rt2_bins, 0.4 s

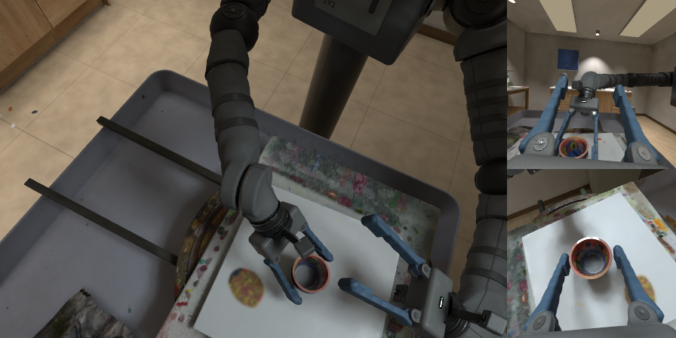R 649 266 240, 5 68 -73, 100 -7 0, 90. L 612 301 412, 10 -92 39, -98 -15 -9, 96. Camera 798 213 887, -37 -24 -90, -60 80 3

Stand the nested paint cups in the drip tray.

0 128 128 127 128 128 128 70 128 128 128 128 128 128 58
